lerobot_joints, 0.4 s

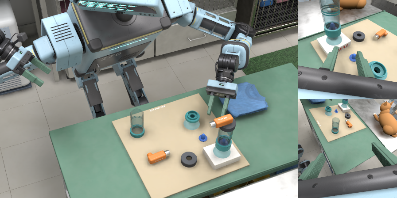R joints 11 70 88 129 -52 92 -32, 308 -383 296, 59 58 -56, 81 -44 39, 110. L joints 86 55 -46 120 -115 45 4, 592 164 109, 64 -63 -44, -74 -66 -13, 42. Torso joints 268. Base. Camera 1535 -617 1446, -61 32 -73, 46 89 1
{"right_j1.pos": 11.0, "right_j2.pos": 69.7, "right_j3.pos": 87.7, "right_j4.pos": 129.1, "right_j5.pos": -51.8, "right_j6.pos": 92.5, "right_j7.pos": -32.2, "right_grip.pos": 100, "left_j1.pos": 86.2, "left_j2.pos": 55.4, "left_j3.pos": -46.0, "left_j4.pos": 119.5, "left_j5.pos": -115.5, "left_j6.pos": 45.4, "left_j7.pos": 3.5, "left_grip.pos": 38, "t1.pos": 268.4, "forward.pos": 0.0, "left.pos": 0.0, "turn_left.pos": 0.0}

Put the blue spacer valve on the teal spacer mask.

{"right_j1.pos": 11.0, "right_j2.pos": 69.7, "right_j3.pos": 87.7, "right_j4.pos": 129.1, "right_j5.pos": -51.7, "right_j6.pos": 92.5, "right_j7.pos": -32.1, "right_grip.pos": 100, "left_j1.pos": 97.6, "left_j2.pos": 45.6, "left_j3.pos": -52.5, "left_j4.pos": 101.9, "left_j5.pos": -89.8, "left_j6.pos": 63.2, "left_j7.pos": -22.4, "left_grip.pos": 38, "t1.pos": 268.4, "forward.pos": 0.0, "left.pos": -0.1, "turn_left.pos": 0.0}
